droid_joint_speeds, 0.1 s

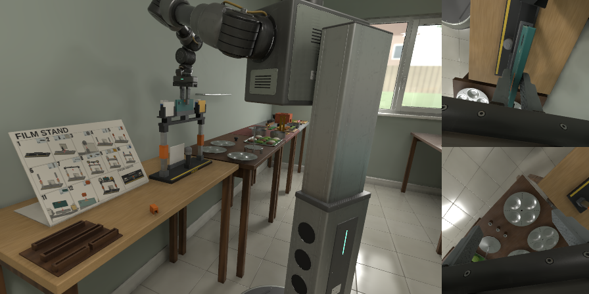R joints 116 30 -116 99 -74 20 157, 543 -250 370, 0 0 -100, 0 100 0, 110. L joints 113 16 -121 83 -69 24 98, 595 181 346, 0 1 -100, 84 54 1, 17. Torso joints 857. Camera -523 672 417, 82 -52 -23, -53 -85 4

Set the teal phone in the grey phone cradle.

[0.00, 0.01, 0.00, 0.01, 0.00, 0.00, 0.00, 0.00, 0.00, -0.02, 0.00, -0.01, 0.00, 0.01, 0.00, 0.81, 0.000]
